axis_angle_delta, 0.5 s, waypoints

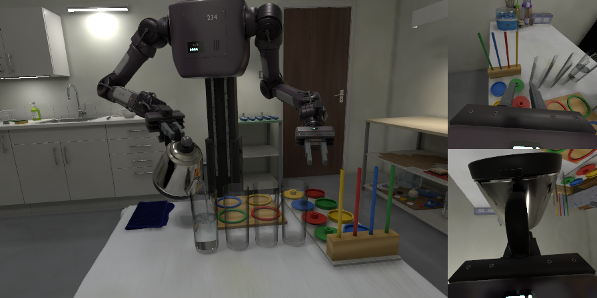R 432 -14 278, 70 64 -32, -68 73 0, 18. L 355 375 188, 84 1 -55, 1 -100 0, 30. Base. Camera 1125 280 395, -95 -22 -22, -21 98 -4

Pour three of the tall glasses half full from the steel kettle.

right position: -0.7 -0.6 -0.7; rotation: 0.66 -0.76 0.00 4.8; gripper: 0.0
left position: 0.0 0.0 0.0; rotation: 0.68 -0.12 0.73 0.9
base: 0.0 0.0 0.0
